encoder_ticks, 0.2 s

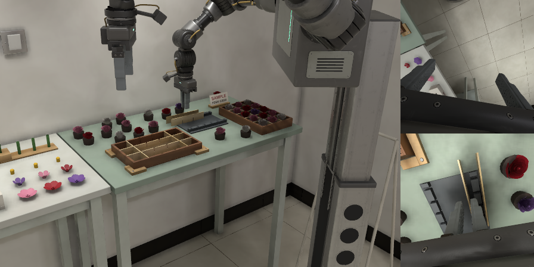R joints 81 62 -121 90 -51 -4 -96, 431 -509 87, 0 0 -100, 56 -83 0, 14. L joints 129 30 -129 93 -72 32 146, 555 304 453, 0 0 -100, 0 100 0, 110. Torso joints 935. Base. Camera 400 1273 738, -2 -91 -40, -100 2 1
2966,2751,668,3072,1473,2001,951,14,3520,2391,585,3106,1229,2417,3714,110,935,0,0,2048

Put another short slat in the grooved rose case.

2913,2740,664,3034,1526,2000,930,13,3519,2391,583,3102,1229,2418,3711,110,935,0,0,2048
